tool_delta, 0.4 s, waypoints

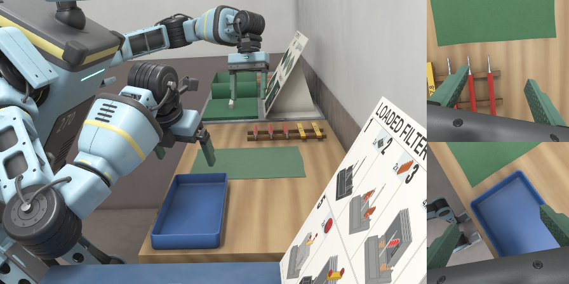R -78 318 1021, 19 85 49, 90 4 -43, 110. L 84 277 1437, -7 95 -31, -93 5 37, 77. Base. Camera 413, -2 27 96, 100 6 0

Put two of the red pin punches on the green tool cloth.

R569503538513477463500 L421480519508506467500 B500500500
